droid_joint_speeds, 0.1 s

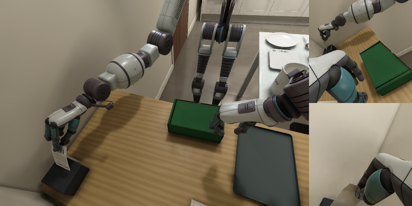R joints 46 10 12 59 5 -13 1, 996 -450 1021, 75 -13 -65, 61 -23 76, 0, tips 21 48 153, 25 64 155, 8 55 79. L joints 77 36 -75 78 99 -66 -50, 740 103 1012, 0 6 -100, -9 99 6, 29, tips 21 -33 153, 30 -83 155, 6 -82 154. Torso joints 569. Base. Camera 1033 13 1500, -52 -32 -79, -37 92 -13

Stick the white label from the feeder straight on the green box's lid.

[-0.17, -0.41, 0.11, 0.84, -0.52, -1.12, -0.03, 1.00, 0.000, 0.000, 0.000, 0.000, 0.000, 0.000, 0.000, 0.000, 0.000, 0.00, 0.00, 0.00, 0.00, 0.00, 0.00, 0.00, 0.78, 0.000, -0.030, 0.000, 0.000, 0.000, 0.000, 0.000, 0.000, 0.000, 0.000, 0.000, 0.000, 0.00]
